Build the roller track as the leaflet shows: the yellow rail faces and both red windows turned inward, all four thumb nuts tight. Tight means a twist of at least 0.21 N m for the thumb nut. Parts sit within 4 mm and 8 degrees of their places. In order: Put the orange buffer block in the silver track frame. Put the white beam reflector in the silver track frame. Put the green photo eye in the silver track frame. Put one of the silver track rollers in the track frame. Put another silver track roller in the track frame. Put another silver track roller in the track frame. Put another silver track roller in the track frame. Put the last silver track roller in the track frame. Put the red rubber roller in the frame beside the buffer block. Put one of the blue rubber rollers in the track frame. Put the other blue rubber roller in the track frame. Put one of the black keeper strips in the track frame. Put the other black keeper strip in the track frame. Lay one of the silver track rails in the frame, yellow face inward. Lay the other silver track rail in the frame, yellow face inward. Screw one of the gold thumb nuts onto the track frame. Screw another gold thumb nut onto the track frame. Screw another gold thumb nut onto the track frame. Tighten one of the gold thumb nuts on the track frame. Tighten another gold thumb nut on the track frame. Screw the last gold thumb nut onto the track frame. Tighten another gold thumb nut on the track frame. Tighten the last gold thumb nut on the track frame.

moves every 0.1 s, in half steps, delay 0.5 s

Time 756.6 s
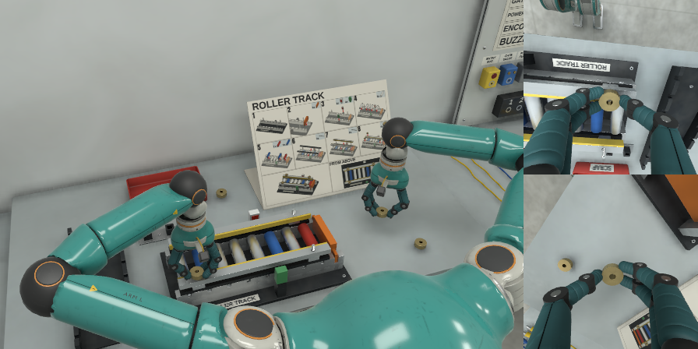C538 R577721503500600500408500539020t500481645i512519646m488519646e652665480 L469718447500600499406500465021t500519645i512482646m488481646e421661390

R386478493501480502500e391490507
R395486494501484502500e399494499
R424498497
R454508498
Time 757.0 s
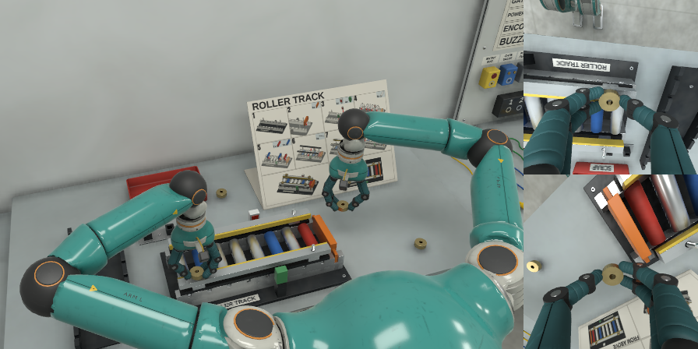C538 R549715502500600500402500519020t500481645i512519646m488519646e622664491 L469718447500600499406500465021t500519645i512482646m488481646e421661390

R481508501
hold
hold
hold
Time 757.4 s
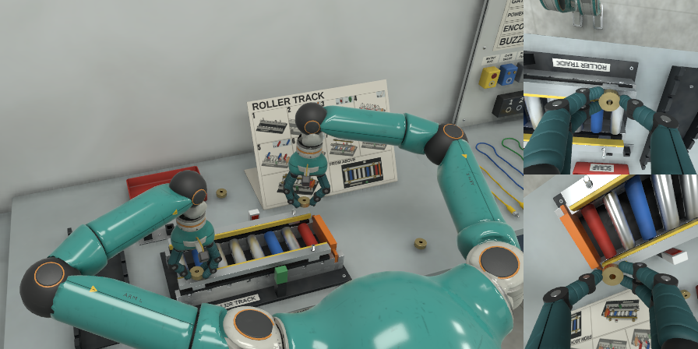C538 R527712500500600500400500508020t500481645i512519646m488519646e601663491 L469718447500600500406500465021t500519645i512482646m488481646e421662390

hold
R500502500
R500506500
R500508500
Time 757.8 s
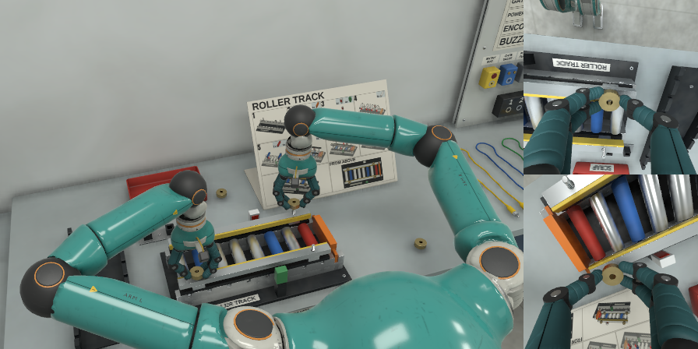C538 R525713500499600500400499508020t500481645i512519646m488519646e599664491 L469718447500600500406500465021t500519645i512482646m488481646e421662390

R500508500
R500508500
R500510500
R500510500
R500508500
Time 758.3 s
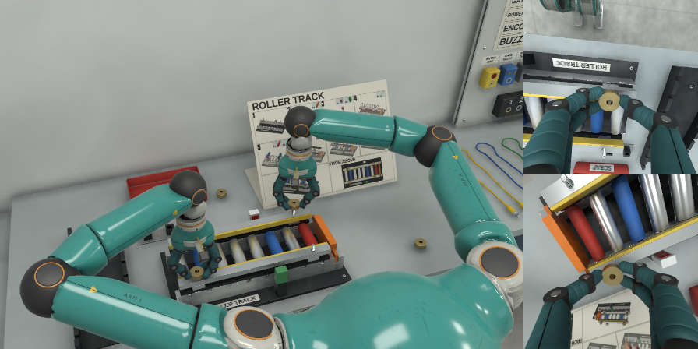C538 R525714501499600500400499508020t500481645i512519646m488519646e599664491 L469718447500600500406500465021t500519645i512482646m488481646e421662390

R500508500
R500510500m500489496
hold
R499502498
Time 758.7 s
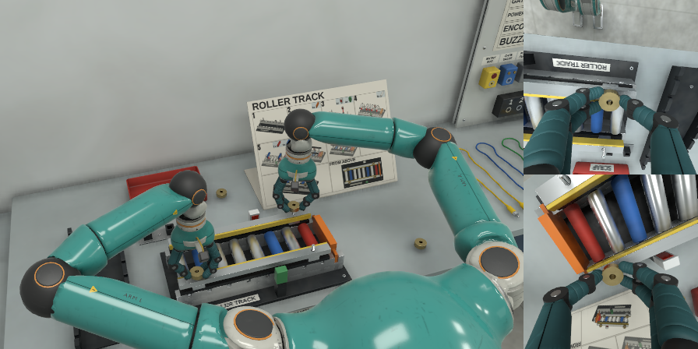C538 R524716501499600500400499508020t500481645i512519646m488519646e599665492 L469718447500600500406500465021t500519645i512482646m488481646e421662390

hold
hold
R501502497t500506498i500496499m500495498
Rt500501500i500500501m500500501
